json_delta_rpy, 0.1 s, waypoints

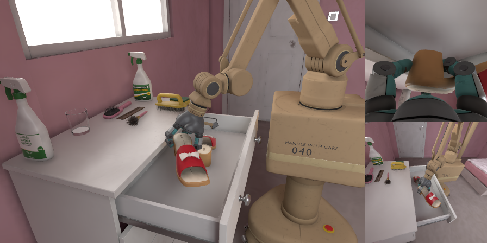R 427 -454 160, 20 -37 -90, 95 31 9, 56, tips 0 -39 118, 32 18 118, -33 19 118. Camera 1072 -171 534, -85 -36 -38, -37 93 -5

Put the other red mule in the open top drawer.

{"arm": {"position": {"x": -0.7, "y": -2.5, "z": -33.9}, "rotation": {"roll": 0.6, "pitch": -0.1, "yaw": 0.0}, "grip": 0.31, "thumb": {"thumb_x": 0.0, "thumb_y": 18.8, "thumb_z": -8.7}, "index": {"index_x": -19.0, "index_y": -14.0, "index_z": -12.0}, "middle": {"middle_x": 18.9, "middle_y": -15.0, "middle_z": -12.0}}}
